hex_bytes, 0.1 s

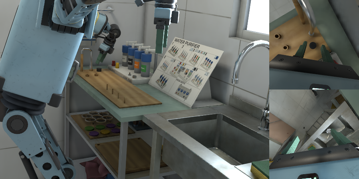R 96 190 1141, -1 100 0, 19 0 98, 110. L -184 470 2155, -39 91 14, 32 -1 95, 48. Base. Camera 543, 2 28 96, 100 -6 0

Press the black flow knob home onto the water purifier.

8008008008008008000007F880D8088008008008FA800800800
